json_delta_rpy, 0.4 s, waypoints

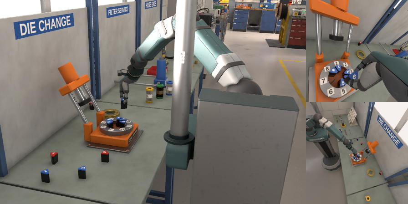R 477 538 226, -16 6 -99, 78 62 -9, 15, tips 15 25 124, 15 66 126, 6 45 63. Base. Camera -873 52 754, 91 23 -35, 25 -97 3

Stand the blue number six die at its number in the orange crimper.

{"arm": {"position": {"x": -24.4, "y": 15.8, "z": -67.2}, "rotation": {"roll": -0.5, "pitch": -3.0, "yaw": 6.9}, "grip": 0.00, "thumb": {"thumb_x": 2.3, "thumb_y": 18.0, "thumb_z": -4.9}, "index": {"index_x": 2.8, "index_y": -18.3, "index_z": -5.5}, "middle": {"middle_x": 0.0, "middle_y": 0.1, "middle_z": 0.0}}}
